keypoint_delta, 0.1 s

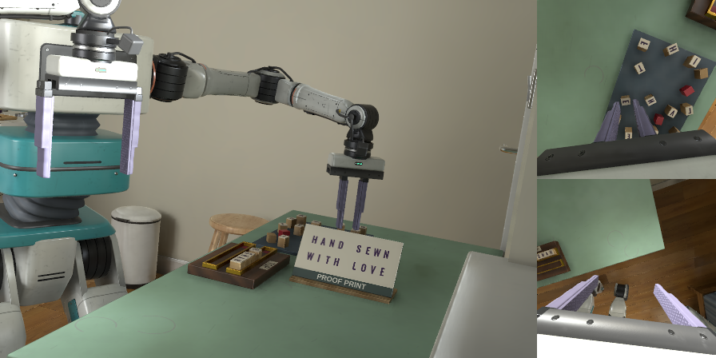R -261 191 1004, 0 100 0, -73 0 -68, 128. L 233 362 1546, 0 100 0, -99 0 -11, 30. Base. Camera 418, 2 17 98, 99 -11 0

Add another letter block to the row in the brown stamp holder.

R500500500 L500504500 B500500500
